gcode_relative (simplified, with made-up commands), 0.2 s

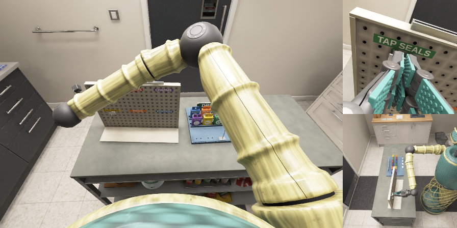R 688 367 312, 91 1 -41, 1 -100 0, 3. Base. Camera 130 3 791, 69 2 -73, 3 -100 0

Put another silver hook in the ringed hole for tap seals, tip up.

G91 G1 X1.4 Y0.2 Z-0.2 A0.0 B0.0 C0.0 S0.2
